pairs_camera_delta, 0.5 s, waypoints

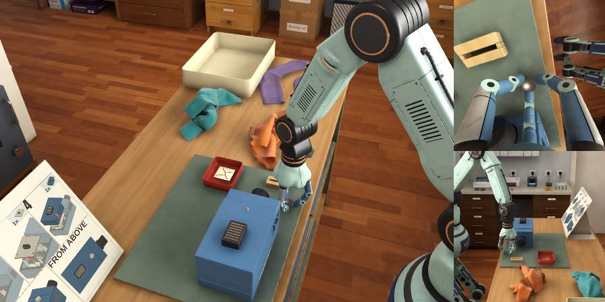R 168 137 1152, 3 77 63, 39 57 -72, 20, tips 0 -18 146, 16 9 147, -16 9 146. Base. Camera 1679, -2 -77 -64

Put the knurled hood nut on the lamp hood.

position x=-4 y=-79 z=-66 grip=-15 thumb thumb_x=+0 thumb_y=+8 thumb_z=-3 index index_x=-11 index_y=-6 index_z=-5 middle middle_x=+9 middle_y=-5 middle_z=-4 | base forward=+0 left=+0 turn_left=+0.0
